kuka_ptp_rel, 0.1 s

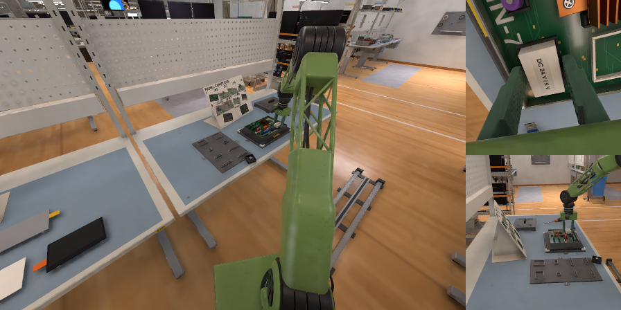R joints 19 44 84 0 52 41, 914 -288 49, 0 0 -100, 86 51 0, 46. Torso joints 550. Base. Camera 23 181 618, 74 -12 -66, -16 -99 0

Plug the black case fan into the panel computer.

PTP_REL {A1 0.00, A2 -0.72, A3 -0.47, A4 -0.02, A5 1.16, A6 0.02}
